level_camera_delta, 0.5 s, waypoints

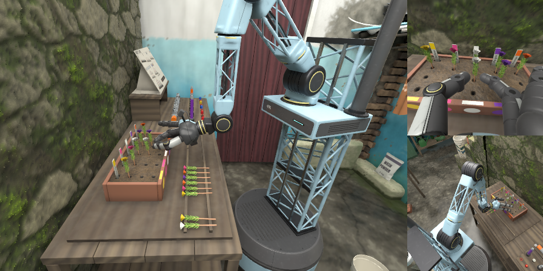R -170 412 750, -93 37 -6, -8 -2 100, 20, tips 0 -23 176, 30 121 160, 0 20 178, -30 120 161. Camera 553, 2 44 90, 100 -4 0

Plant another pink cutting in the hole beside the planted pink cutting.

R555507498492493444494t500503499i500503498m500496499r500504496
